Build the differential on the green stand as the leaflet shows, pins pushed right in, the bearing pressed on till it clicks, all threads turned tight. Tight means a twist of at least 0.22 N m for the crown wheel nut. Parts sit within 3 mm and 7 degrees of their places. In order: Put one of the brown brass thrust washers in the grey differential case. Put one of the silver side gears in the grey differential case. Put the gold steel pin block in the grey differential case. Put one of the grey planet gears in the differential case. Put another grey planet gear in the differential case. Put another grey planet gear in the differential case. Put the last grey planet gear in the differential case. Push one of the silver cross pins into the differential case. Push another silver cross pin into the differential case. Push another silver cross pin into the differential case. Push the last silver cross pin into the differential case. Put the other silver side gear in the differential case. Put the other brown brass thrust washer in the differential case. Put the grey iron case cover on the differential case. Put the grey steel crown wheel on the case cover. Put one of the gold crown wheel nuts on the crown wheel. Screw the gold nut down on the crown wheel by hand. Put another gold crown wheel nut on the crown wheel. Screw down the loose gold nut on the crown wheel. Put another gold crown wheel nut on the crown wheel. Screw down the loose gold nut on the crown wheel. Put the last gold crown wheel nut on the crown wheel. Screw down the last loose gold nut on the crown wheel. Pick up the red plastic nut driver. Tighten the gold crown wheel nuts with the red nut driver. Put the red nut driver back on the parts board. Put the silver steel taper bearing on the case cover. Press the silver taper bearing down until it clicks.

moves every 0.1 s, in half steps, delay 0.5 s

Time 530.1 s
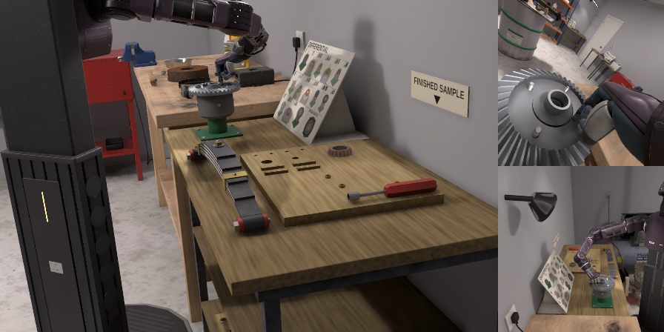C518 R470587752477597502418480553000t518537568i516534602m505536563r491534555l481533550e488531680

R530490479
R519506480
R503518488
R489516490i500499500
R481506489i500499500
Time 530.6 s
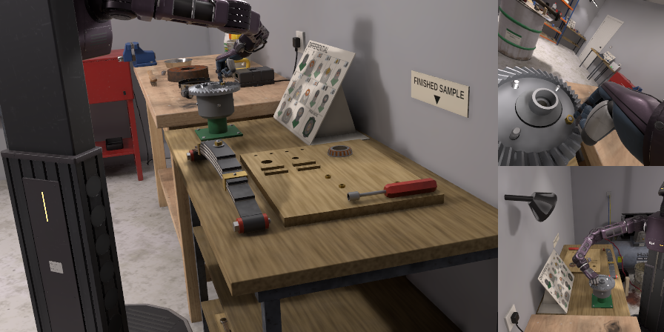C518 R473584755477597502418480553000t518537568i514543605m505536563r491534555l481533550e487529683

R475500490
R472498498i499503501
R475498508
R483498519i499505502
R492498526i499507503
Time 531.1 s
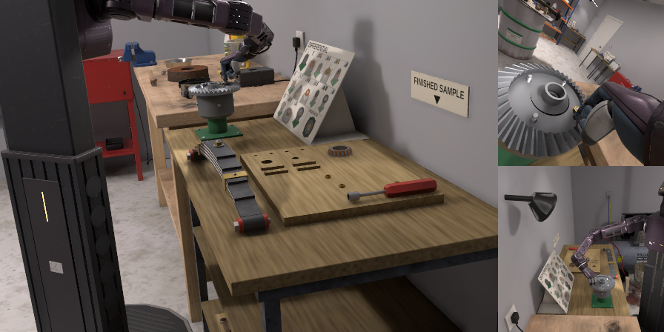C518 R474587752477597502418480553000t518537568i515537604m505536563r491534555l481533550e488530680

R503496530i499508503
R511490523i499507502
R511484510e501486506
R520484490i500499500
R528488480
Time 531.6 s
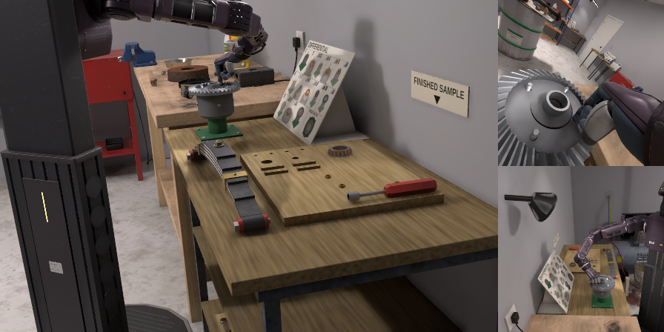C518 R470587753477597502418480553000t517537568i515537604m505536563r491534555l481533550e488531681

R521494483i500499500
R507498492
hold
hold
R496510497
